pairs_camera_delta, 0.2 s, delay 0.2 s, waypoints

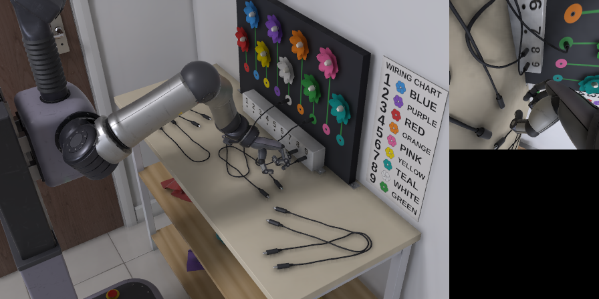R 148 63 1473, 29 96 1, 93 -29 20, 13, tips 14 21 91, 14 58 92, 6 37 62, -9 34 55. Base. Camera 1013, -6 -79 -62

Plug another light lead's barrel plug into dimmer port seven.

position x=+0 y=+7 z=+6 rotation rx=+0.1 ry=-0.2 rz=-0.1 grip=+1 thumb thumb_x=+1 thumb_y=+0 thumb_z=+0 index index_x=+0 index_y=+0 index_z=+0 middle middle_x=+0 middle_y=+0 middle_z=-2 ring ring_x=+0 ring_y=+0 ring_z=+0 | base forward=+0 left=+0 turn_left=+0.0
